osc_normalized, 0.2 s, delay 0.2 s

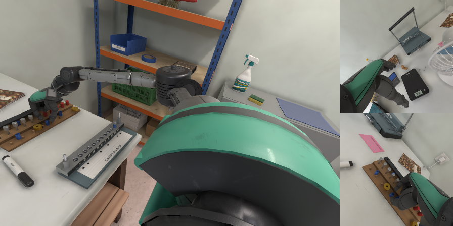R 634 -417 792, 4 2 -100, 94 34 5, 10, tips 15 29 124, 15 65 126, 6 43 74, -10 40 66, -22 39 59. L 515 242 1132, 0 0 -100, -100 0 0, 96, tips 15 12 123, 21 -106 124, 4 -106 125, -13 -107 122, -28 -104 102. Base. Head -72 30. Camera 128 -86 1226, 15 -82 -55, -93 -31 22

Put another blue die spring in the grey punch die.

[-0.001, -0.003, -0.005, 0.000, 0.000, 0.000, 1.00, 0.001, 0.017, 0.000, 0.004, -0.024, 0.001, 0.000, 0.000, 0.000, 0.000, 0.000, 0.000, 0.000, 0.000, 0.000, 0.000, 0.000, 0.000, 0.000, 0.000, 0.000, -1.00, 0.000, 0.000, 0.000, 0.000, 0.000, 0.000, 0.000, 0.000, 0.000, 0.000, 0.000, 0.000, 0.000, 0.000, 0.000, 0.000, 0.000, 0.000, 0.000, 0.000]
